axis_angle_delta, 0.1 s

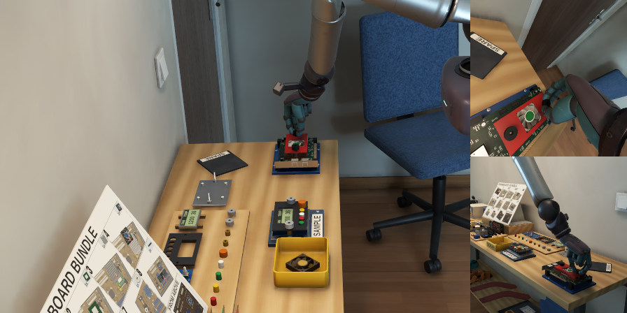R 506 -252 883, 0 1 -100, 52 -86 0, 11, tips 15 35 123, 23 60 125, 6 60 125, -11 43 56, -22 42 51. Base. Camera 335 1633 1756, 16 -88 -44, -99 -14 -8

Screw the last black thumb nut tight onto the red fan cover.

position: 0.0 -0.1 0.0; rotation: -0.03 -0.01 -1.00 10.4; gripper: 0.0; thumb: 0.3 1.5 -0.5; index: -0.2 -0.9 -0.3; middle: 0.0 -0.5 -0.2; ring: 0.0 0.0 0.0; little: 0.0 0.0 0.0
base: 0.0 0.0 0.0
